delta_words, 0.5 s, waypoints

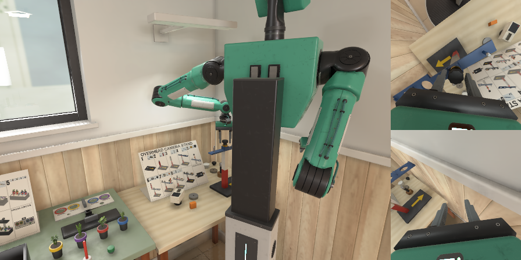R 564 433 1137, 12 64 76, 99 0 -15, 43. L 168 440 1342, 0 100 -1, -99 0 10, 46. Base. Camera 766, -1 26 96, 100 3 0

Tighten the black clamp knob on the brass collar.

R right 0 tipaway 0 L near 1 ccw 58 tipleft 1 close 40 B500500499
